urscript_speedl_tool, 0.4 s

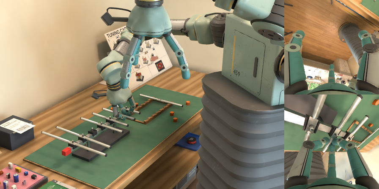R -57 804 1648, 22 92 33, 52 -39 76, 7, tips 0 -17 148, 8 5 146, -7 5 147. L 17 371 975, 0 100 0, -38 0 92, 142, tips 0 82 147, 71 -41 147, -71 -41 147. Base. Camera 906, 0 40 92, 100 -1 0

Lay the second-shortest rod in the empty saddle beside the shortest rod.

speedl(in_tool([0.000, 0.000, 0.000, 0.00, 0.00, 0.00]), a=5) # right
rq_move(231) # right
set_thumb([0.000, -0.031, 0.006]) # right
set_index([0.014, 0.020, 0.006]) # right
set_middle([-0.014, 0.022, 0.007]) # right
speedl(in_tool([0.000, 0.000, 0.000, 0.00, 0.00, 0.00]), a=5) # left
rq_move(0) # left
set_thumb([0.000, 0.000, 0.000]) # left
set_index([0.000, 0.000, 0.000]) # left
set_middle([0.000, 0.000, 0.000]) # left
set_base([0.000, 0.000, 0.000])
